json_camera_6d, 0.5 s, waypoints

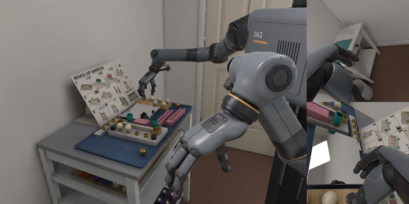R -32 -46 1341, 5 92 39, -84 25 -48, 42, tips 16 18 124, 26 76 124, 6 76 124, -13 40 66. L 91 141 443, 4 92 38, 96 -14 24, 96, tips 17 13 122, 29 -106 123, 6 -107 125, -18 -107 121. Camera 1346, -4 -92 -38
{"right": {"position": [-0.032, -0.046, 1.341], "rotation": [0.536, 0.306, -0.787, -0.843, 0.252, -0.476], "gripper": 0.042, "thumb": [0.016, 0.018, 0.124], "index": [0.026, 0.076, 0.124], "middle": [0.006, 0.076, 0.124], "ring": [-0.013, 0.040, 0.066]}, "left": {"position": [0.091, 0.141, 0.443], "rotation": [-0.278, -0.359, 0.891, 0.960, -0.142, 0.242], "gripper": 0.096, "thumb": [0.017, 0.013, 0.122], "index": [0.029, -0.106, 0.123], "middle": [0.006, -0.107, 0.125], "ring": [-0.018, -0.107, 0.121]}}

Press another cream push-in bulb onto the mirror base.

{"right": {"position": [-0.013, -0.061, 1.411], "rotation": [0.326, 0.354, -0.877, -0.945, 0.154, -0.289], "gripper": 0.042, "thumb": [0.017, 0.017, 0.123], "index": [0.026, 0.076, 0.124], "middle": [0.006, 0.076, 0.124], "ring": [-0.013, 0.041, 0.066]}, "left": {"position": [0.091, 0.141, 0.443], "rotation": [-0.279, -0.358, 0.891, 0.959, -0.142, 0.243], "gripper": 0.096, "thumb": [0.017, 0.013, 0.122], "index": [0.029, -0.106, 0.123], "middle": [0.006, -0.107, 0.125], "ring": [-0.018, -0.107, 0.121]}}
